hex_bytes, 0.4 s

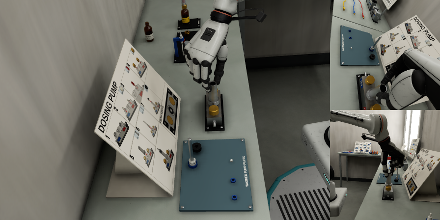R 57 668 872, -1 100 1, -70 0 -72, 11, tips 21 41 177, 22 84 179, 9 64 99, -14 59 88, -31 58 79. Camera 793, -9 65 75, 99 14 0

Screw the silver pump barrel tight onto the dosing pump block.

801800800800800800DF47556F083D84A8FF839800800800800800800800800800
